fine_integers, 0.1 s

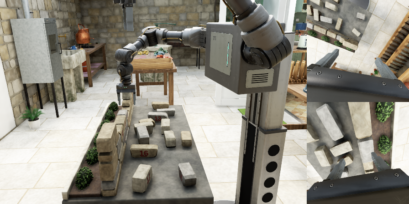R 528 -410 209, 0 -4 -100, 98 -18 1, 79. L 544 141 671, 0 0 -100, 0 100 0, 110. Base. Camera 629 1060 702, -17 -93 -32, -98 19 -3
52789,-41010,20946,23919,19898,-342,7886,54374,14125,67091,0,-31406,6,11000,0,0,0

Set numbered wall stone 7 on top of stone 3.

47003,-38220,19660,24144,19801,-398,7886,54390,14042,67106,-2,-31413,0,11000,1,-1,2
